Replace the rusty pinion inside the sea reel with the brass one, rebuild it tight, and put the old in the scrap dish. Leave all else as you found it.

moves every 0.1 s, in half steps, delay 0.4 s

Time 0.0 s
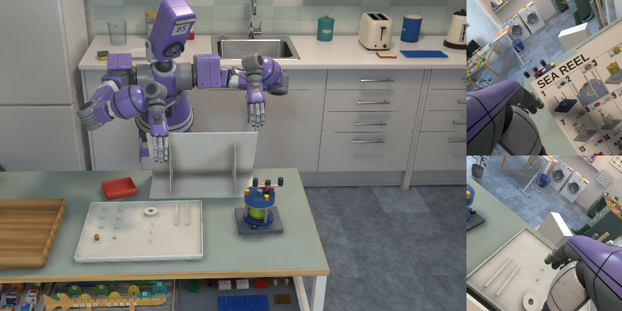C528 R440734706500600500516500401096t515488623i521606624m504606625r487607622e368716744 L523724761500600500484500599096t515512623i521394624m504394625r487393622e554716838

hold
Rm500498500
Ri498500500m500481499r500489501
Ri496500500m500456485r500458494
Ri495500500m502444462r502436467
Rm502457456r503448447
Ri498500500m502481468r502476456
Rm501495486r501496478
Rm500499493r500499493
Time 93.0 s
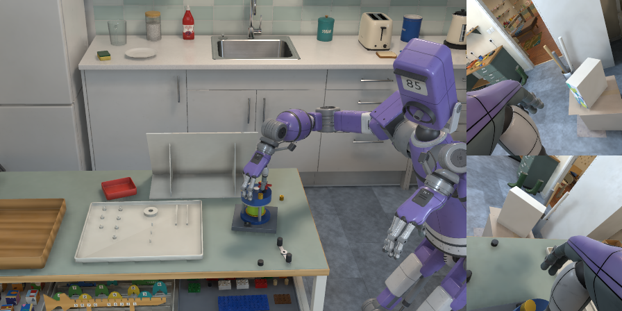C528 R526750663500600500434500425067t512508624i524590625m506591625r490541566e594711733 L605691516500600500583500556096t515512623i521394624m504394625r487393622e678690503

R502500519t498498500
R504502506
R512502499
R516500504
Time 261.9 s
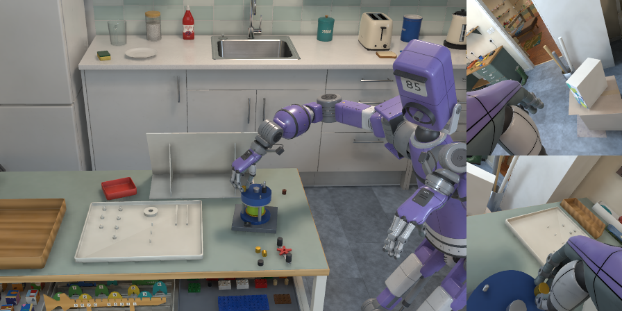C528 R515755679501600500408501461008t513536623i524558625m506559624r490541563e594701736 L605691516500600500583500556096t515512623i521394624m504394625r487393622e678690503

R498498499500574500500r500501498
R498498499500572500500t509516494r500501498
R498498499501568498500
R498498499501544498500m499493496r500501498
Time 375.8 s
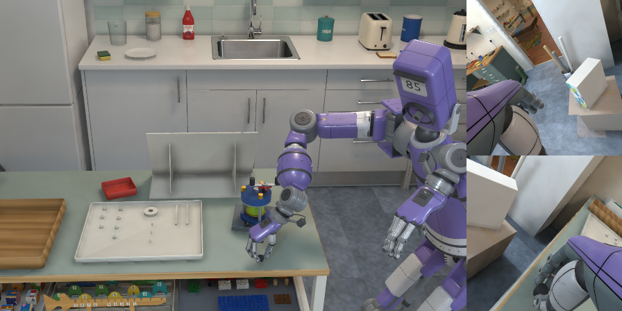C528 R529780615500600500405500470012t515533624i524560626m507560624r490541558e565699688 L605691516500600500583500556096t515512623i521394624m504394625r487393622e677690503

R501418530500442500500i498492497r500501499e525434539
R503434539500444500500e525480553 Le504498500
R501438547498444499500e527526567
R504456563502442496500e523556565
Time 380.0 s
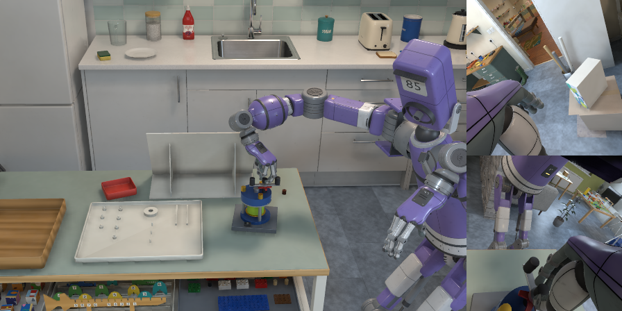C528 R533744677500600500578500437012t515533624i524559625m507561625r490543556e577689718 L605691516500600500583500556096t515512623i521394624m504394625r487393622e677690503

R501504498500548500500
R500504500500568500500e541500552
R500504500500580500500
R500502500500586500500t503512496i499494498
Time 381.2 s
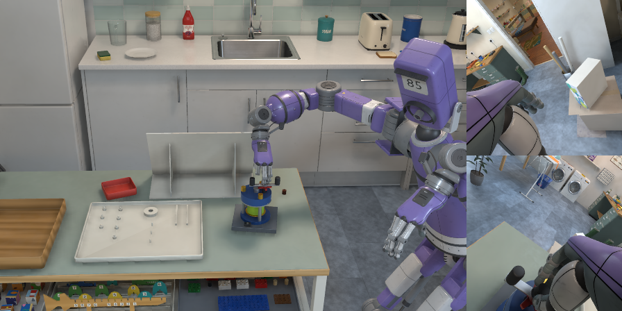C528 R533745677500600500507500400012t515532624i524558625m507560625r490543556e592689734 L605691516500600500583500556096t515512623i521394624m504394625r487393622e677690503

R497500501t500499500m501502500
R499498502t500499500i500502500m500503500
R507496499t500498500i500503500m500503500
R518498500t500497500i500504500m500504500
R523498516t501497500i500503500
R515500532i500504500r500499502
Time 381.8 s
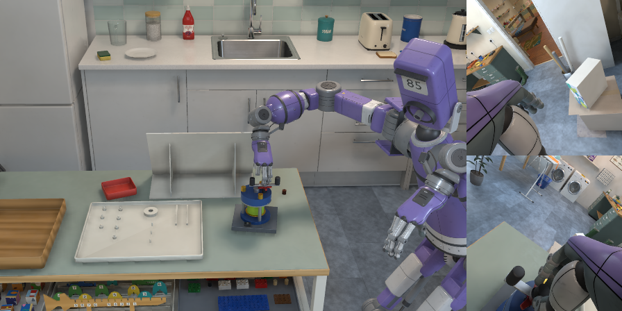C528 R533745677500600500508500400015t515530624i524559625m507561625r490543556e592689734 L605691516500600500583500556096t515512623i521394624m504394625r487393622e677690503

R478500525t501500500r500498505
R445502506
R453502483502502501500t500501500m498491498
R484502470m498491498
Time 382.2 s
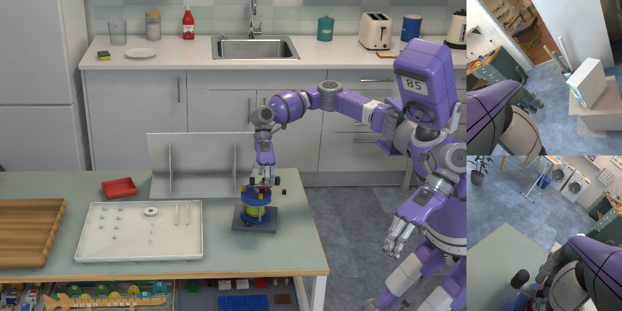C528 R536745678500600500508500400021t515528624i524563625m507565625r490543556e594689736 L605691516500600500583500556096t515512623i521394624m504394625r487393622e677690503

R525502477i498494499m500498500
R549500496i499498500m500501500r500500501
R541498521t500499500i500500501r500500503
R516500535i500501500
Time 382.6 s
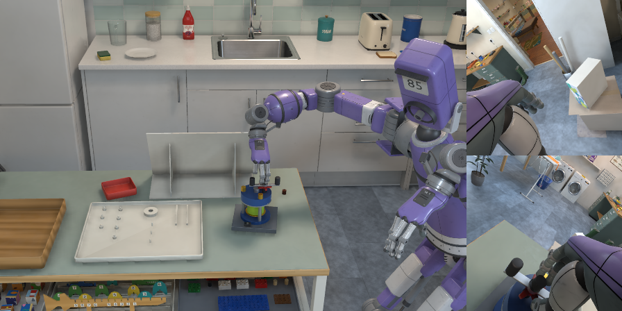C528 R530745679500600500508500400027t515528624i525571626m507567625r490541560e590689733 L605691516500600500583500556096t515512623i521394624m504394625r487393622e677690503

R471502526i500501500r500499503
R441502506m500498500e458494468
R453502483m499492498e460494469
R484500470m499492498r500500501e481492484
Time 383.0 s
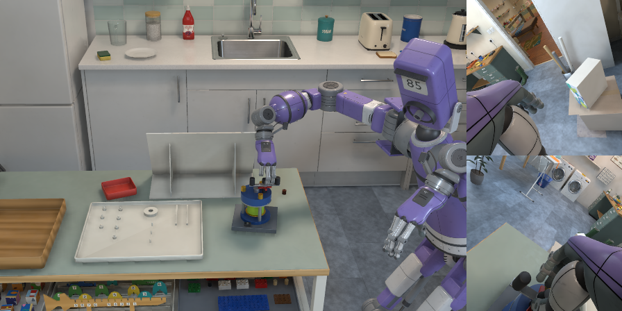C528 R536745677499600500507500400023t515528624i524566625m506565625r490541561e595690737 L605691516500600500583500556096t515512623i521394624m504394625r487393622e677690503

R527500478i499494499m500498500
R549500496i500498500m500501501
R543504522r500500501
R513500536i500501500m500501500
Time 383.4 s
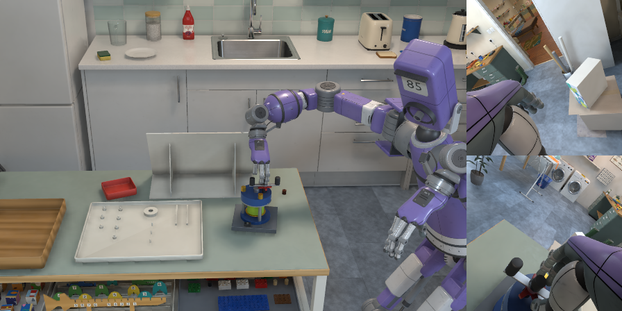C528 R531745680500600500508500400029t515527624i525572626m507569626r490540564e590689733 L605691516500600500583500556096t515512623i521394624m504394625r487393622e677690503

R471500526
R442500504
R449502481m499492498
R482502469m499491498
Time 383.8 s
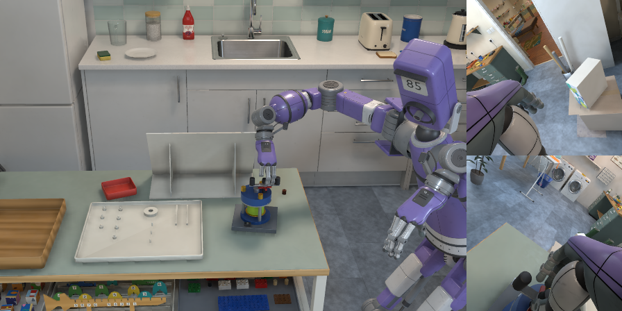C528 R537745678499600500507500400024t515527624i524566625m506567626r490540565e595689737 L605691516500600500583500556096t515512623i521394624m504394625r487393622e677690503

R525502477i499494499m500498499
R549500496i500498500
R541498521m500501500
R515500537i500501500
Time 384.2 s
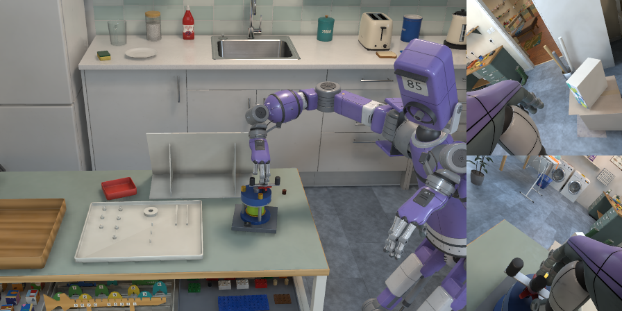C528 R531745680500600500508500400029t515527624i525572626m507570626r490540566e590689733 L605691516500600500583500556096t515512623i521394624m504394625r487393622e677690503

R471500526m500501501e487494491
R441502506
R448502483m499492498
R484502470m499492498
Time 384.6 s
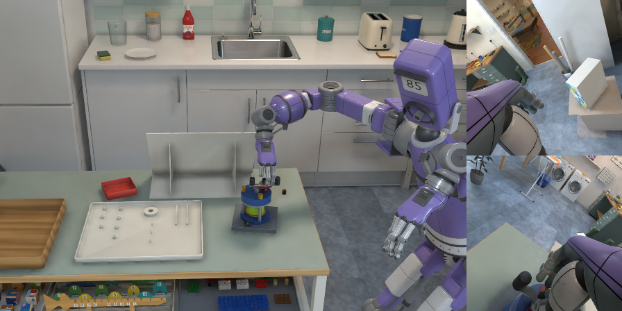C528 R537745678499600500507500400024t515527624i524566625m506566625r490540566e595690737 L605691516500600500583500556096t515512623i521394624m504394625r487393622e677690503

R525502477i498494499m500498499
R550498494i499498500
R543498522m500501500
R513500536
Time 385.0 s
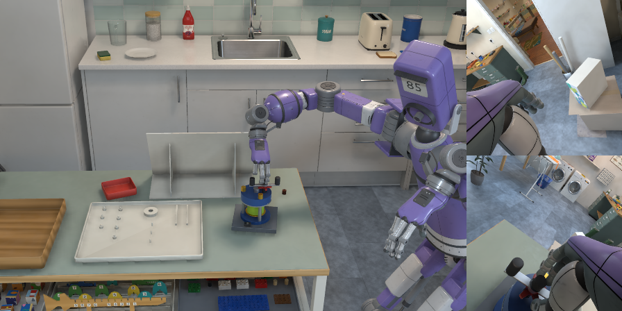C528 R531745680500600500508500400029t515527624i525572626m507570626r490540566e590689733 L605691516500600500583500556096t515512623i521394624m504394625r487393622e678690503

R471502526i501500500
R441502506e458496468
R451502482e461490467
R484502470m499492498
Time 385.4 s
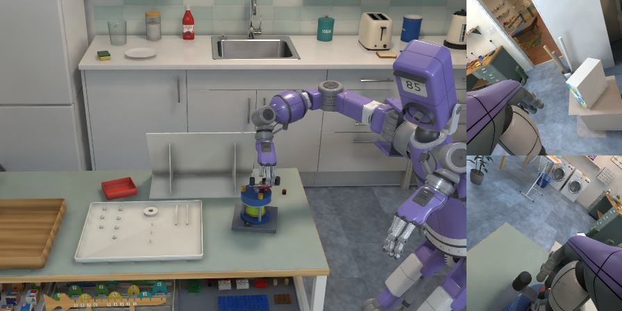C528 R537745678499600500507500400024t515527624i523566625m507566625r490540566e595689737 L605691516500600500583500556096t515512623i521394624m504394625r487393622e678690503

R525502477i498494499m500498500
R552502495i499498499m500500501
R541498521i499500500
R513500536i500501500m500501500
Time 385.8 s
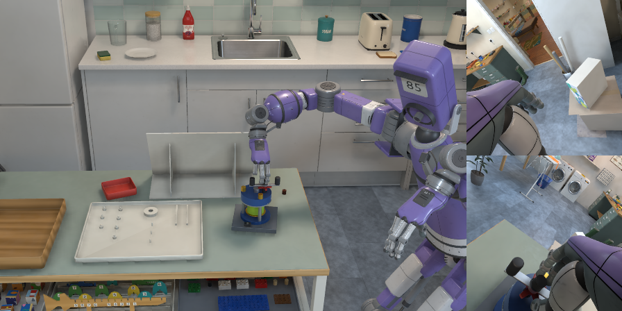C528 R530745679500600500508500400028t515527624i525571626m506568625r490540566e590689733 L605691516500600500583500556096t515512623i521394624m504394625r487393622e677690503

R471502526
R442502504
R451502482m499491498
R481500470m499492498
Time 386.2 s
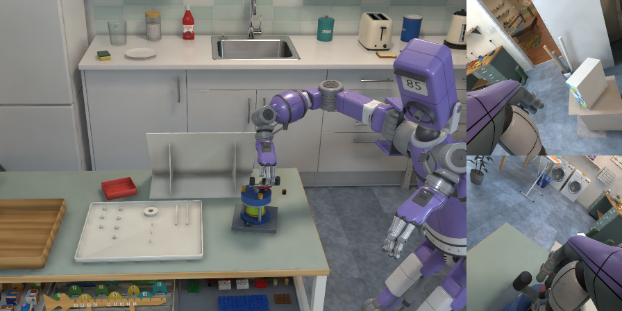C528 R537745678499600500507500400024t515527624i523566625m506567626r490540566e595689737 L605691516500600500583500556096t515512623i521394624m504394625r487393622e677690503

R510498480i499494499m500498499
R521496497i500498500m500501500
R517496506
Ri500501500
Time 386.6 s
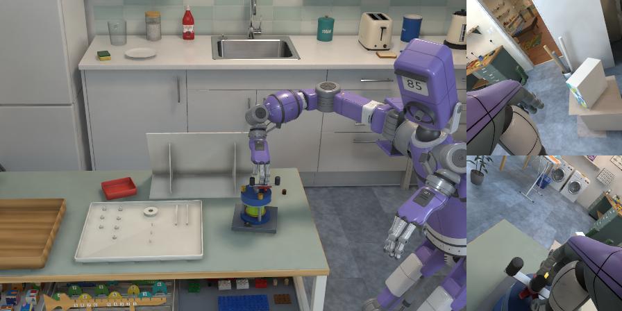C528 R530745679500600500508500400028t515527624i525571626m507568625r490540566e590689733 L605691516500600500583500556096t515512623i521394624m504394625r487393622e677690503

hold
hold
R511502496
R521502499
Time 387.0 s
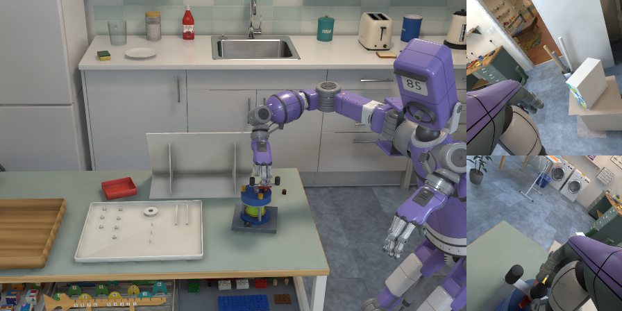C528 R532745677500600500507500400024t515527624i524566625m506566625r490540566e592689735 L605691516500600500583500556096t515512623i521394624m504394625r487393622e677690503

R524502514
R515500532
R478500525e490494493
R445500506e460490469
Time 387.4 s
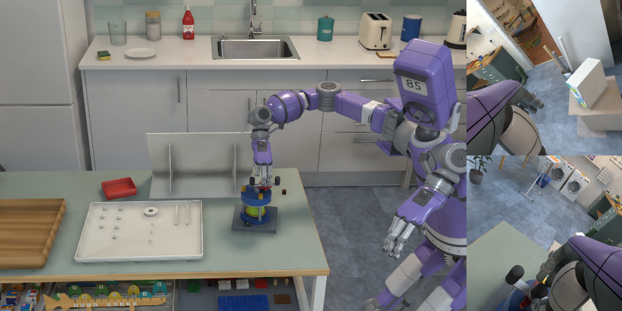C528 R533745677500600500507500400025t515527624i524567625m506567625r490540566e592689735 L605691516500600500583500556096t515512623i521394624m504394625r487393622e677690503

R452502480m499491498
R485502468m499491498
R525500477i498494499m500498499
R550498494i499498500m500501500
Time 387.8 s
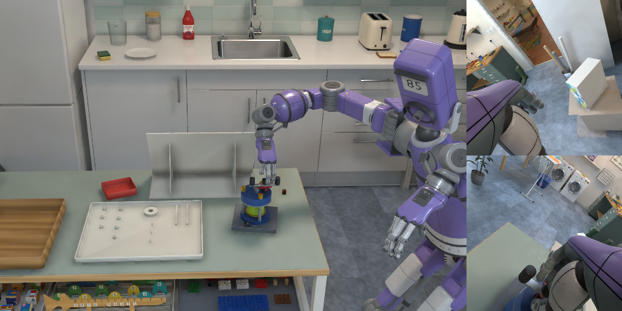C528 R536745680500600500507500400028t515527624i524567625m507572626r490540566e595689737 L605691516500600500583500556096t515512623i521394624m504394625r487393622e677690503

R541498521
R515500537i500501500
R470502528
R441502506
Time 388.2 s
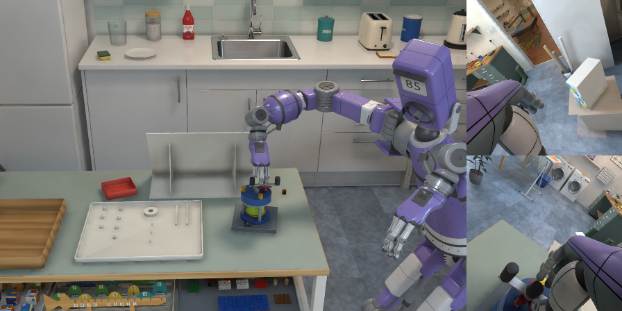C528 R532745676500600500507500400024t515527624i524567625m506565625r490540566e591689734 L604691516500600500583500556096t515512623i521394624m504394625r487393622e677690503

R452502480m499491498
R485500468i499496500m499491498
R526502475i499494500m500498500e513494511
R549500496500500500500i500498500e533494528
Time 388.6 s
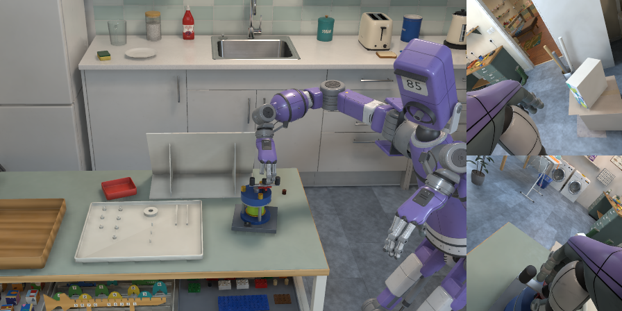C528 R535745681500600500507500400029t515527624i523567625m508575627r490540566e595689737 L605691516500600500583500556096t515512623i521394624m504394625r487393622e677690503

R541498521
R515498537m500501500
R470500528i500501500
R441502506
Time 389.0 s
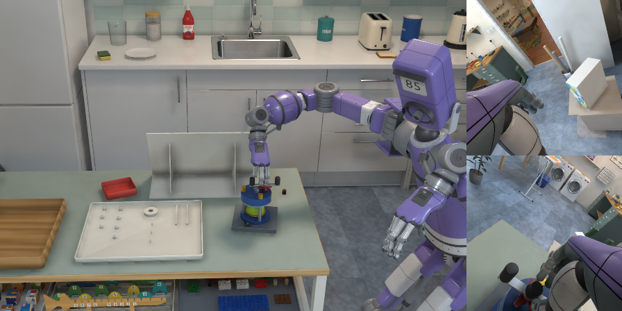C528 R532745676500600500507500400024t515527624i523567626m506565625r490540566e591689734 L604691516500600500583500556096t515512623i521394624m504394625r487393622e677690503

R451502482m498492498
R484502470i499496499m499491497
R525502477i499494499m500498500
R550500494
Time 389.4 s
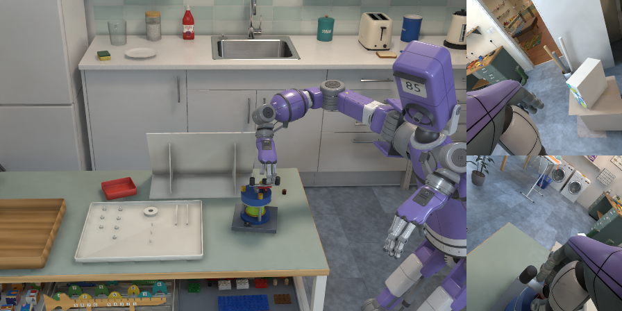C528 R537745681500600500507500400027t515527624i524566625m507571626r490540566e595689737 L605691516500600500583500556096t515512623i521394624m504394625r487393622e678690503

R541500521i500499500m500502501
R513500536i500501500m500501500e523496516
R471502526
R440502503
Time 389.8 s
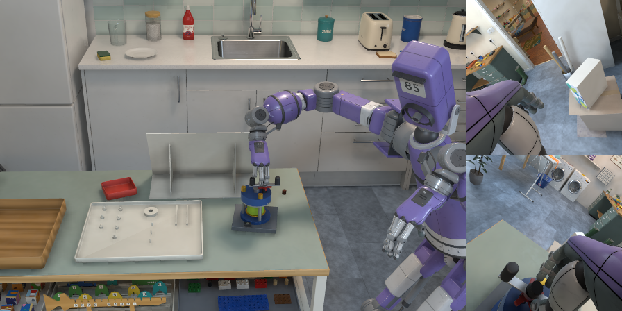C528 R532745676500600500507500400024t515527624i524567625m506565624r490540566e591689734 L604691516500600500583500556096t515512623i521394624m504394625r487393622e678690503

R451504482m499491498
R485500468m499492498
R526500475i499494499m500498499
R549500496i500498500m500501500
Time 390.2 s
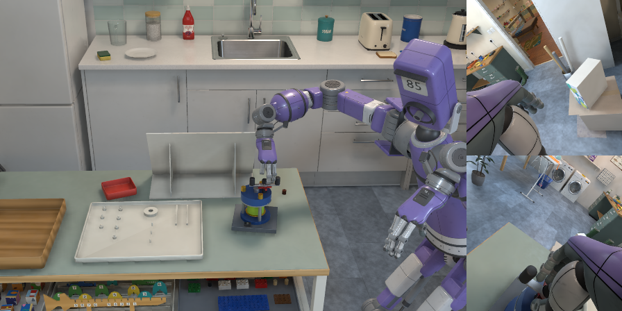C528 R537745681500600500507500400027t515527624i524566625m507572627r490540566e595689737 L605691516500600500583500556096t515512623i521394624m504394625r487393622e677690503

R540498522
R515500537
R471500526
R442502504e458494468
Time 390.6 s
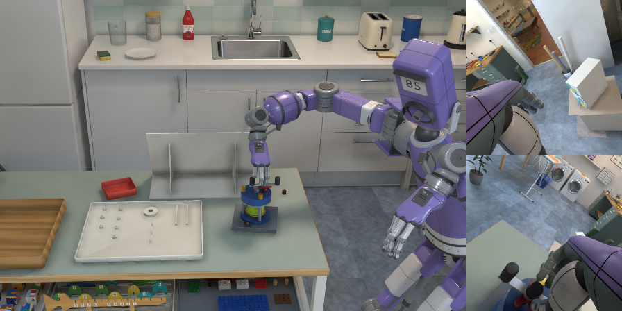C528 R532746676500600500507500400024t515527624i524567625m506565625r490540566e591689734 L604691516500600500583500556096t515512623i521394624m504394625r487393622e677690503

R451502482m499491498e461490467
R484500470m499491498
R525502477i498495499m500498500
R550504494m500501500
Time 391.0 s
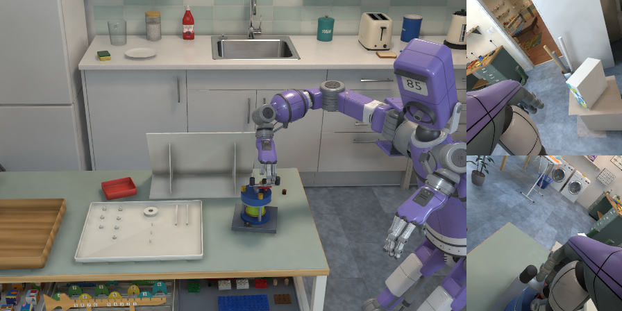C528 R536745681500600500508500400029t515527624i524566625m507574627r490540566e595690737 L605691516500600500583500556096t515512623i521394624m504394625r487393622e677690503

R541498521
R515498537
R470500525
R440502503
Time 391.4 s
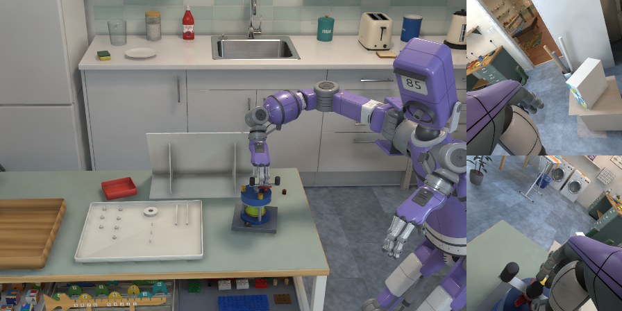C528 R532746676500600500507500400024t515527624i524567625m506565625r490540566e591688734 L604691516500600500583500556096t515512623i521394624m504394625r487393622e677690503

R451502482m499492498
R484502470i499497499m499492498
R525502477i499495499m500498500
R550500494
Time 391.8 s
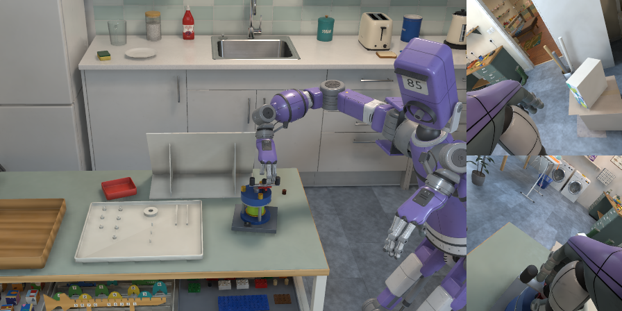C528 R537745681500600500507500400027t515527624i523566625m507572626r490540566e595689737 L605691516500600500583500556096t515512623i521394624m504394625r487393622e677690503

R541498521m500501500
R515498537i500501500m500501500
R471500526i500501500e487492491
R442502504
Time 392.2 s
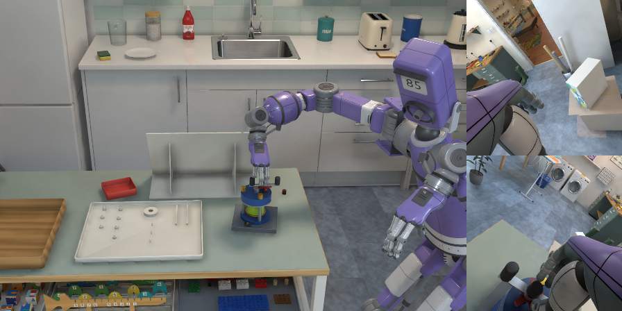C528 R530746676500600500507500400025t515527624i524567625m506566625r490540566e591689734 L604691516500600500583500556096t515512623i521394624m504394625r487393622e677690503

R451502482m499492498
R481500470m499492498
R510498480i499494499m500498499
R521492497i500498500m500501500
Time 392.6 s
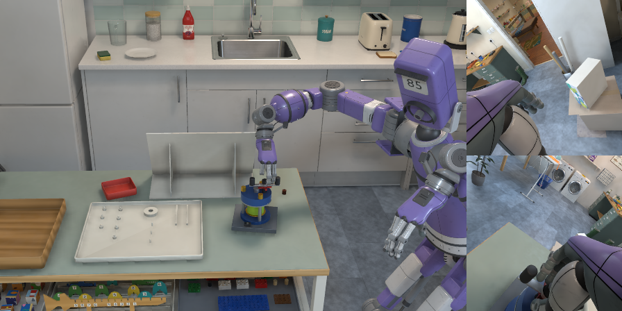C528 R536745680500600500508500400029t515527624i523567625m507574627r490540566e595689737 L605691516500600500583500556096t515512623i521394624m504394625r487393622e677690503

R515492505
Ri500501500
hold
hold
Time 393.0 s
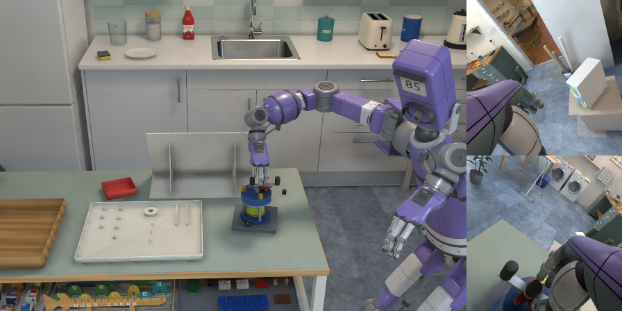C528 R531746676500600500507500400025t515527624i524567625m506565625r490540566e590689733 L605691516500600500583500556096t515512623i521394624m504394625r487393622e677690503

R512504499
R522508500
R523506516
R513502531
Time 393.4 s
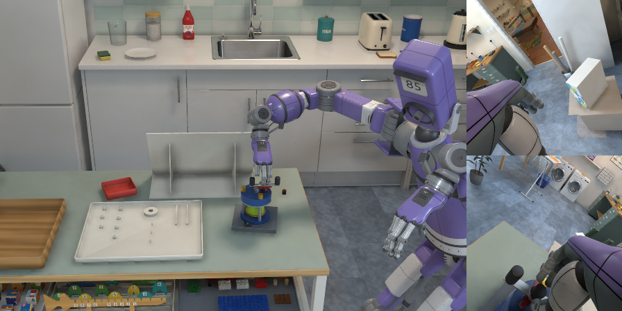C528 R533745677500600500507500400025t515527624i524566625m506567625r490540566e592688734 L605691516500600500583500556096t515512623i521394624m504394625r487393622e677690503

R478500525
R446502504m500496499
R454502481m499491498e462494470
R485502468i499496500m499490498e481490484
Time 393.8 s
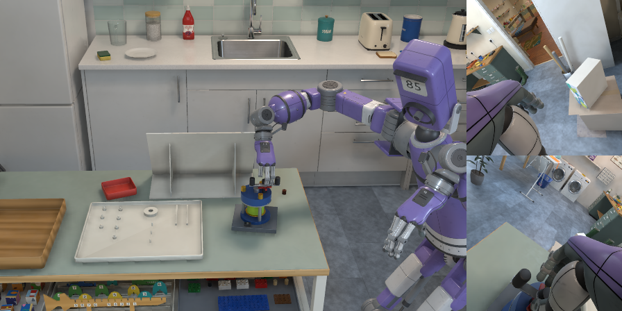C528 R536746678500600500507500400025t515527624i524567625m506567625r490540566e594689736 L605691516500600500583500556096t515512623i521394624m504394625r487393622e677690503

R527500478i499494500m500498500
R549496496i500498500
R541502521m500502501
R513500536
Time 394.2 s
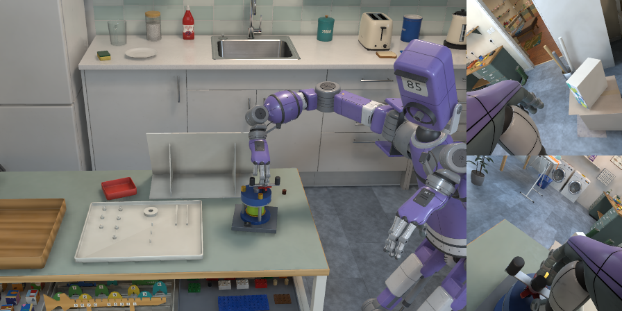C528 R531746680500600500508500400029t515527624i525573626m507570626r490540566e590689733 L605691516500600500583500556096t515512623i521394624m504394625r487393622e678690503

R470500525i500501500m500501500
R441502506
R451502482m499492498
R484502470m499491497
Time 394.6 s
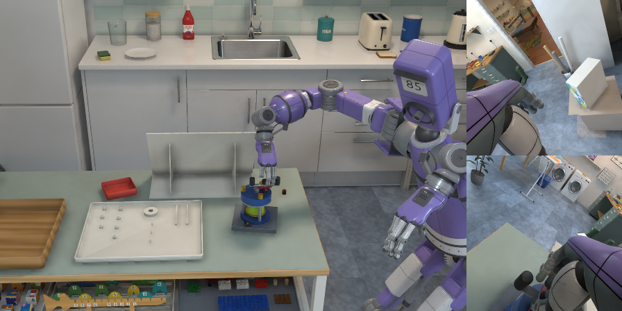C528 R537746678500600500507500400024t515527624i524566625m507566625r490540566e595689737 L605691516500600500583500556096t515512623i521394624m504394625r487393622e677690503

R525502477i498494499m499498499
R549500496i499498499
R541498521m500501501
R513498536i500501500
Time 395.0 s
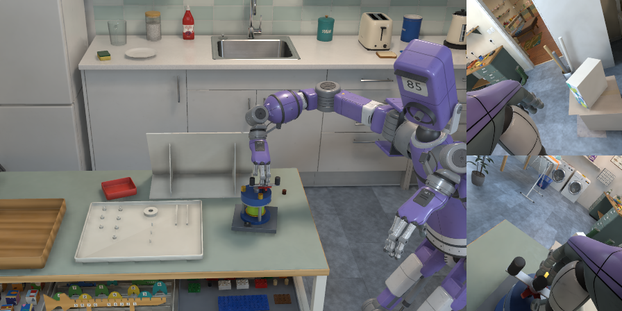C528 R531746680501600500508500400029t515527624i526572626m507570626r490540566e590689733 L605691516500600500583500556096t515512623i521394624m504394625r487393622e677690503

R471500526e487494491
R442502504m500498499e458492468
R448500483m499493498e459492466
R481500470m499491497
